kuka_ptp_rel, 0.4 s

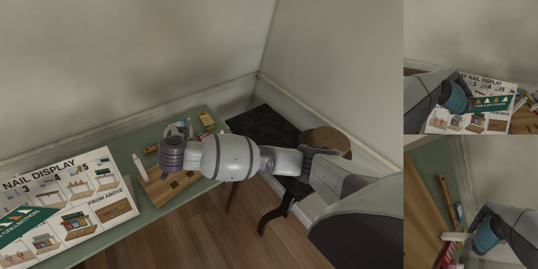R joints 48 36 -65 121 -14 -99 27, 611 -163 918, 27 -67 -69, 95 30 8, 4, tips 22 40 153, 25 73 155, 9 56 79. L joints -27 40 45 137 79 -56 38, 406 393 1059, 23 -70 -68, -95 -31 1, 0, tips 22 -51 153, 24 -69 154, 9 -56 79. Torso joints 537. Base. Camera 140 -30 1511, 60 -25 -76, -38 -92 0

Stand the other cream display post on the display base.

R: PTP_REL {A1 -0.20, A2 -0.01, A3 -0.08, A4 -0.25, A5 -0.20, A6 0.28, A7 0.16}
R: GRIP(0.0)
